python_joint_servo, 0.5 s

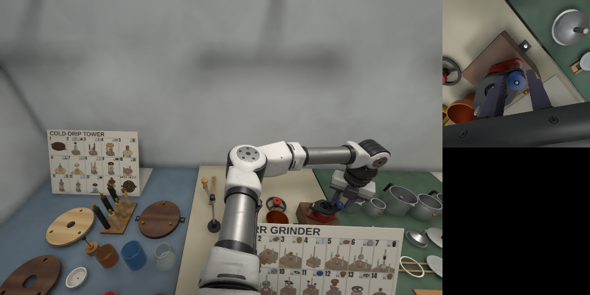R joints -1 92 93 81 88 87 -53, 698 -379 928, 1 0 -100, -46 -89 -1, 31. Torso joints 677. Base. Camera 257 6 1483, 80 5 -60, 6 -100 0
arm.servo_j([-0.012, 1.606, 1.628, 1.415, 1.537, 1.522, -0.922])
arm.gripper.move(0.031)
torso.move(0.677)
base.move(0.000, 0.000, 0.000)

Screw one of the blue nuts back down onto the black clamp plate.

arm.servo_j([-0.011, 1.625, 1.639, 1.413, 1.513, 1.513, -2.032])
torso.move(0.672)
